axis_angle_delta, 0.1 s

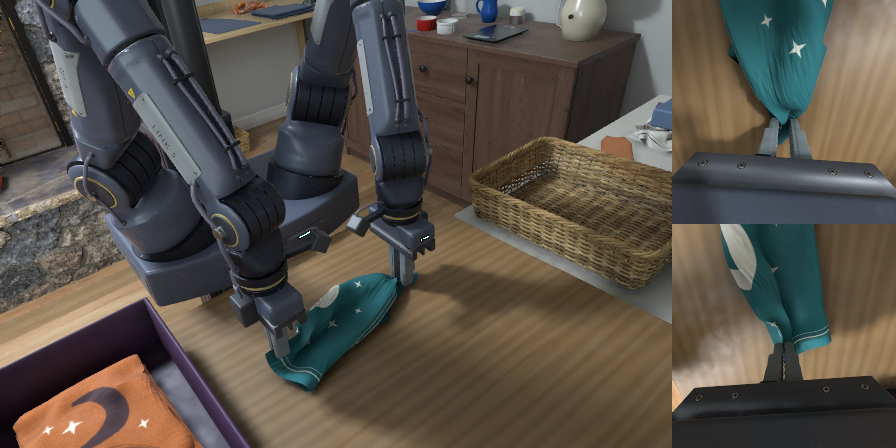R 398 -135 40, 0 0 -100, 100 0 0, 2. L 382 116 14, 0 0 -100, -100 6 0, 14. Base. Camera 860 -319 558, -69 46 -55, 60 79 -10

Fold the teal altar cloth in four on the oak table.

right position: 0.0 0.0 0.0; rotation: -0.79 0.34 0.51 0.1; gripper: 0.1
left position: 0.0 0.1 -0.2; rotation: 0.19 0.98 0.04 0.1; gripper: 1.0
